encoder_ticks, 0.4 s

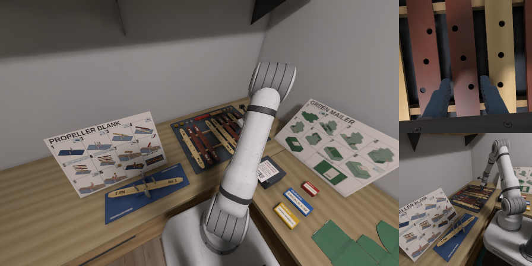R joints 48 35 103 19 34 -66, 476 -393 32, 24 1 -97, 5 -100 0, 40. Torso joints 427. Base. Camera -2 117 660, 64 -28 -71, -40 -92 0
2589,2452,3220,2268,2437,1299,40,427,0,0,2048

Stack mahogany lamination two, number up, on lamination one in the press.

2589,2452,3222,2268,2435,1299,0,427,0,0,2048
